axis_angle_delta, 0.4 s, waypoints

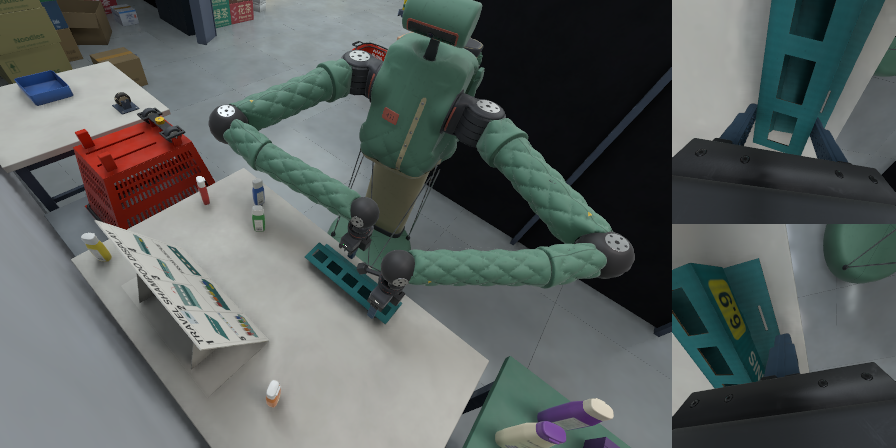R 604 100 35, 0 0 -100, -99 15 0, 0. L 714 258 43, 0 0 -100, -99 15 0, 71. Base. Camera 1187 278 891, -59 -26 -76, -53 84 12

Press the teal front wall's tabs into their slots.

right position: -0.1 0.0 -0.8; rotation: -0.30 -0.62 -0.73 0.5
left position: 0.0 0.0 0.0; rotation: 0.01 0.09 -1.00 0.5; gripper: 7.0
base: 0.0 0.0 0.0
